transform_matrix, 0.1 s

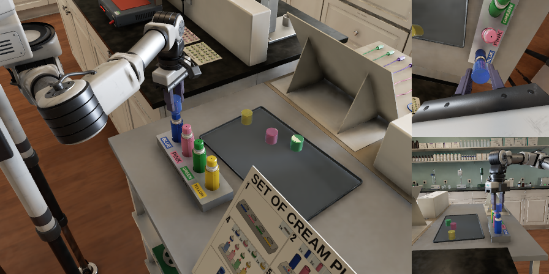R 542 -114 1028, -1 0 -100, -87 -50 0, 35. Base. Camera 226 -892 1654, 34 66 -67, 87 -49 -3
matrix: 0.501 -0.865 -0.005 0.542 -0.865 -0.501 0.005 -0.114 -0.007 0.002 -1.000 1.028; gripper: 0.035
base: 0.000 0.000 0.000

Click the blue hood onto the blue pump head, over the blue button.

matrix: 0.502 -0.865 -0.005 0.542 -0.865 -0.502 0.005 -0.114 -0.007 0.002 -1.000 1.025; gripper: 0.024
